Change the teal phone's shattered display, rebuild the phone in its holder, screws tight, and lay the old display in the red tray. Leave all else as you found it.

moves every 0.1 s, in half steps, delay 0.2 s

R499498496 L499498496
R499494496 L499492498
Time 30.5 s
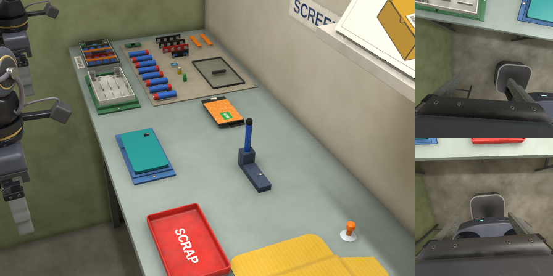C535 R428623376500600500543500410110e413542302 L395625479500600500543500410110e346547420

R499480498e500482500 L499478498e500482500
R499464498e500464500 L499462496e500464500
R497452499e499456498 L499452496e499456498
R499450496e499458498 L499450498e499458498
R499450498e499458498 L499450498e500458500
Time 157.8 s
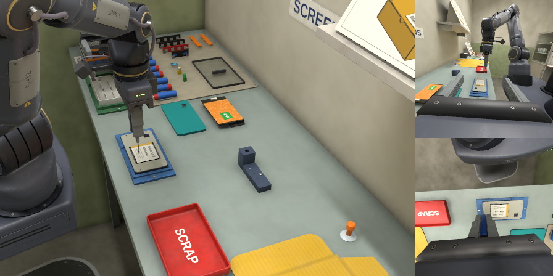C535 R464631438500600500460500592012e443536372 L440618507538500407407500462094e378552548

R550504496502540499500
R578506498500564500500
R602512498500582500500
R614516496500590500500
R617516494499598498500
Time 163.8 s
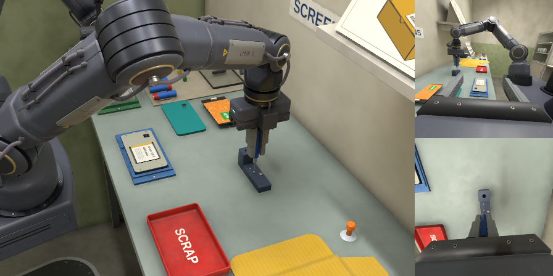C535 R525642437500600500593500537012e478556380 L440618507538500407407500462094e378552548

hold
hold
R498502501
hold
hold
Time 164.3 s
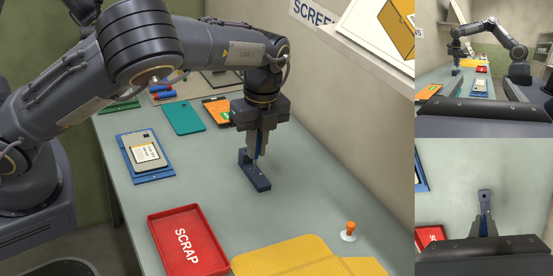C535 R525643437500600500593500537012e478556380 L440618507538500407407500462094e378552548

R497498499
R497496497
R497496499
hold
hold
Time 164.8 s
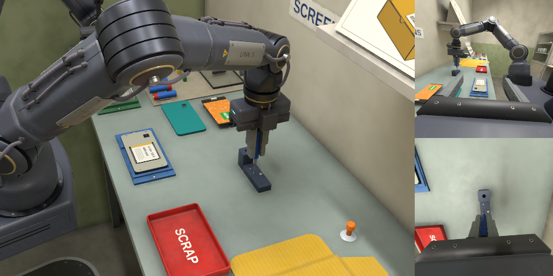C535 R525643436500600500593500537012e478556380 L440618507538500407407500462094e378552548

R497500499
R497502499
hold
hold
R497490499
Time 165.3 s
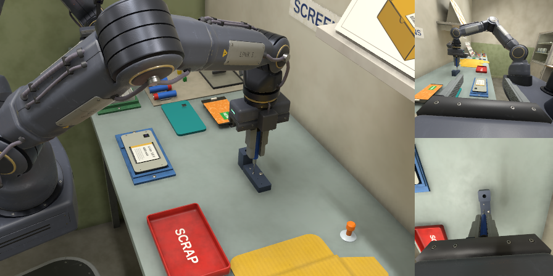C535 R525643437500600500593500537012e478556380 L440618507538500407407500462094e378552548

R497480499
R500482500
hold
R498498501
hold
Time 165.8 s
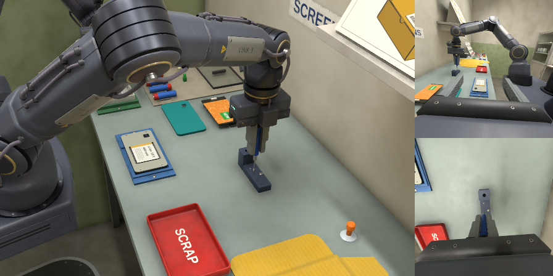C535 R525640437500600500593500537012e477555380 L440618507538500407407500462094e378552548

R497498499
hold
hold
hold
hold
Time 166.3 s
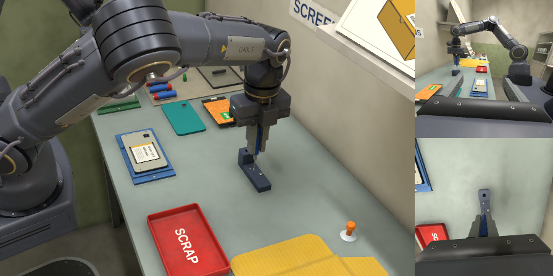C535 R525640437500600500593500537012e477555380 L440618507538500407407500462094e378552548

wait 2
R498504501
R498510501
R500510500
R499506498
R499504498
R497502499
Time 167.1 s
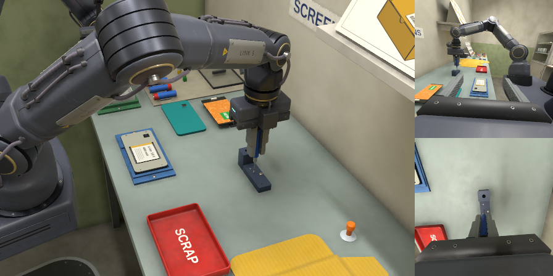C535 R525642437500600500593500537012e478556380 L440618507538500407407500462094e378552548

R497502499
hold
hold
R499498498
R499496498
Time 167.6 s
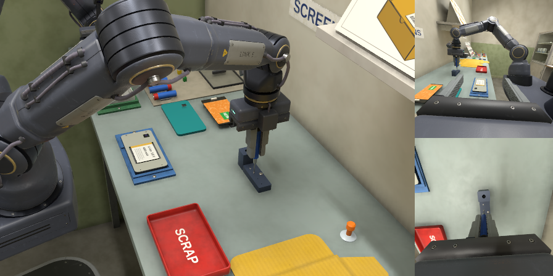C535 R525643437500600500593500537012e478556380 L440618507538500407407500462094e378552548

R500494500
hold
R498498501
R498502501
hold
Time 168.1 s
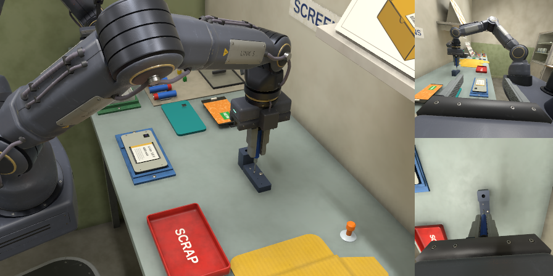C535 R526642437500600500593500537012e478556381 L440618507538500407407500462094e378552548

R499500498
hold
R497500497
hold
hold
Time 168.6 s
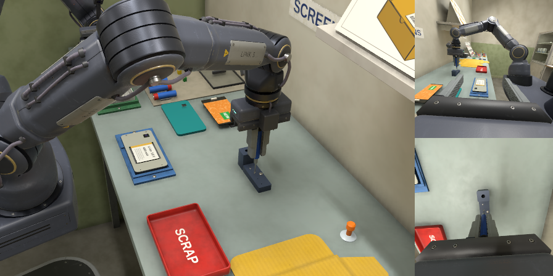C535 R526643437500600500593500537012e478556381 L440618507538500407407500462094e378552548

R497500499
hold
hold
hold
hold
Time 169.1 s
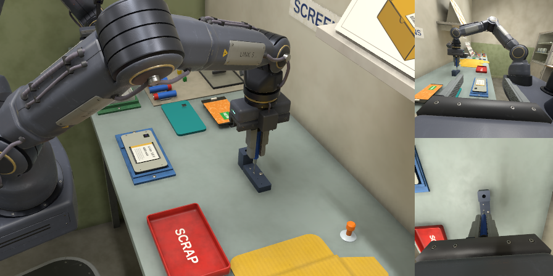C535 R525643437500600500593500537012e478556380 L440618507538500407407500462094e378552548

hold
hold
hold
R497498499
hold
